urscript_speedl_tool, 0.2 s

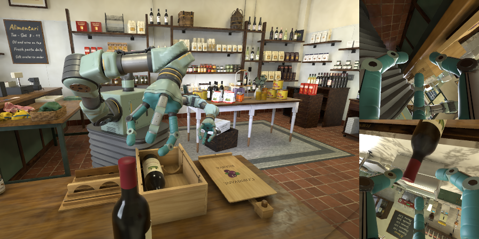R -64 148 362, -24 71 -66, 94 0 -34, 62, tips 0 -39 146, 33 19 146, -34 20 146. L 146 411 1040, -29 57 -77, 87 -19 -46, 41, tips 0 28 146, 25 -15 146, -24 -14 147. Base. Camera 1282, 0 27 96, 100 0 0

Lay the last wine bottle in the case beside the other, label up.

speedl(in_tool([0.036, 0.006, 0.144, 0.04, 0.00, 0.03]), a=5) # right
rq_move(144) # right
set_thumb([0.000, 0.000, 0.000]) # right
set_index([0.000, 0.000, 0.000]) # right
set_middle([0.000, 0.000, 0.000]) # right
speedl(in_tool([0.000, 0.000, 0.000, 0.00, 0.00, 0.00]), a=5) # left
rq_move(197) # left
set_thumb([0.000, -0.017, 0.000]) # left
set_index([-0.008, 0.009, 0.000]) # left
set_middle([0.012, 0.006, 0.000]) # left
set_base([0.000, 0.000, 0.00])
